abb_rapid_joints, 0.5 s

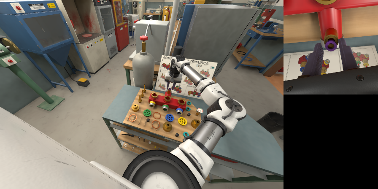R joints 35 91 -85 79 -90 95 -148, 836 48 113, 0 0 -100, -21 98 0, 29. Torso joints 640. Base. Camera 243 32 612, 63 28 -72, 40 -92 0
MoveAbsJ [34.8,90.5,-85.3,79.1,-90.5,95.0,-147.9], vmax, fine, tool0;
g_MoveTo 29.1;
Set_torso [639.6];
Set_base [0.0,0.0,0.0];

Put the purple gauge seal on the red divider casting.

MoveAbsJ [34.8,90.7,-85.1,79.2,-90.4,95.1,-147.8], vmax, fine, tool0;
g_MoveTo 15.0;
Set_base [-0.1,-0.2,0.0];
